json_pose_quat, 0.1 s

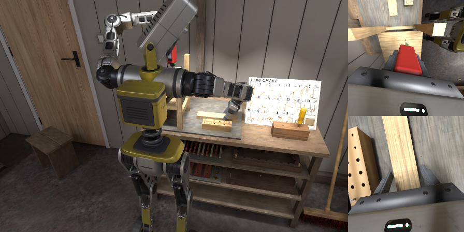R 525 -279 798, -3 50 -87, 100 5 -1, 74. L 420 34 1223, -1 -3 -100, -98 22 0, 42. Base. Camera -797 -392 1620, 80 29 -53, 31 -95 -4
{"right": {"position": [0.525, -0.279, 0.798], "rotation": [0.190, -0.665, -0.701, -0.176], "gripper": 0.074}, "left": {"position": [0.420, 0.034, 1.223], "rotation": [0.013, 0.626, -0.780, 0.012], "gripper": 0.042}, "base": [0.000, 0.000, 0.000]}

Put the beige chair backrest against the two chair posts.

{"right": {"position": [0.524, -0.275, 0.791], "rotation": [0.189, -0.665, -0.701, -0.176]}, "left": {"position": [0.420, 0.035, 1.224], "gripper": 0.032}}
